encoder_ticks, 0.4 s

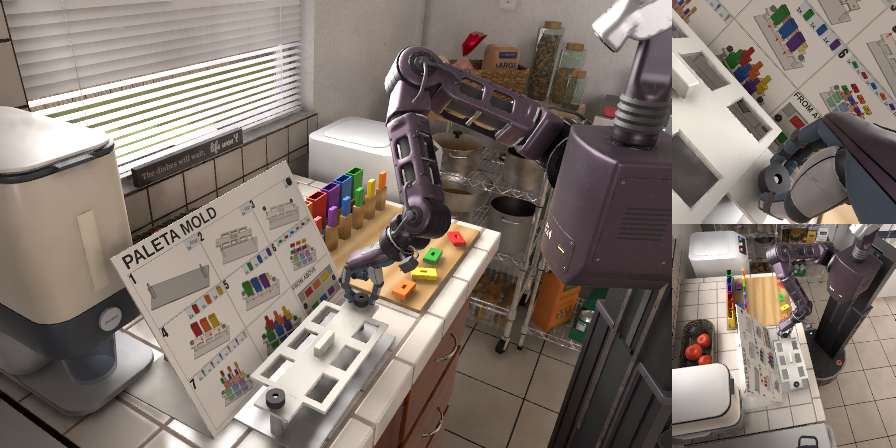R joints 114 9 -133 124 59 -70 141, 435 -18 79, 0 1 -100, 95 -30 0, 23, tips 13 20 105, 20 56 106, 6 56 105, -9 34 55, -18 32 49. Torso joints 728. Base. Camera 473 739 643, 2 -88 -48, -100 -4 3
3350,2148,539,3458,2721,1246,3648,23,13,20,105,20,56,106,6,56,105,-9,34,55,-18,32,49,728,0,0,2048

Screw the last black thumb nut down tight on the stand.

3343,2139,549,3440,2757,1224,3675,6,14,36,101,19,47,104,5,50,103,-9,34,53,-18,33,48,728,0,0,2048
